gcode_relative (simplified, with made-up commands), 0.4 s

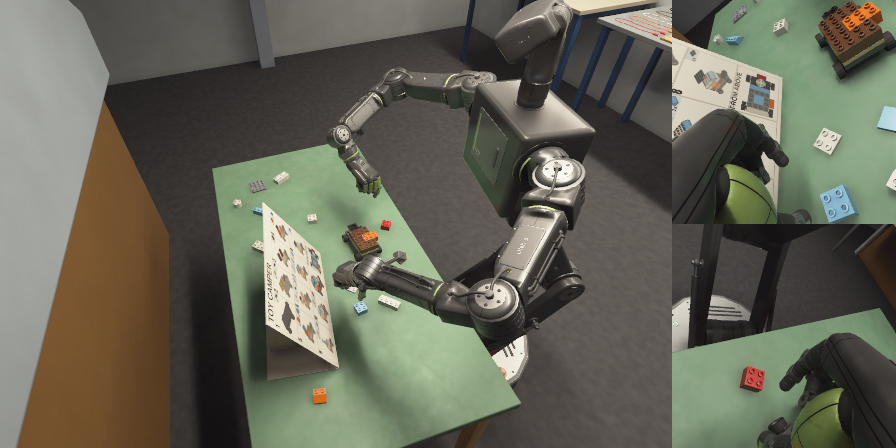R 368 -241 875, 1 0 -100, -74 67 0, 26, tips 15 19 125, 15 75 125, 6 44 74, -10 40 66, -22 39 60. L 476 140 840, -1 0 -100, -41 91 0, 28, tips 15 -16 124, 15 -75 125, 7 -44 74, -10 -40 66, -21 -39 60. Base. Camera 567 828 1773, -5 -72 -69, -99 12 -5

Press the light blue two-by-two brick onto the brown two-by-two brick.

T1 G91 G1 X-0.2 Y-0.4 Z0.1 A0.0 B0.0 C0.0 S25.9
T2 G91 G1 X-6.4 Y9.4 Z-33.7 A-0.2 B-0.2 C-4.5 S26.7
T2 M100 (thumb) 0.1 -0.3 -0.1
T2 M100 (index) 0.0 -1.7 0.0
T2 M100 (middle) -1.0 0.2 0.8
T2 M100 (ring) 0.1 -0.5 0.3
T2 M100 (little) 0.6 0.5 1.0
